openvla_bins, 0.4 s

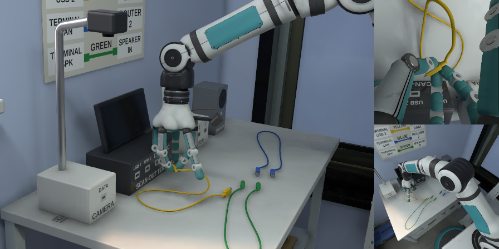R -31 97 1148, -4 99 16, -95 1 -30, 7, tips 0 -11 146, 97 -32 142, 7 9 146, -7 10 146, -92 -30 144. Camera 1376, 5 -95 -30

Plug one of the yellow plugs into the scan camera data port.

141 94 202 103 178 148 0 128 128 128 128 128 128 128 128 128 128 128 128 128 128 128
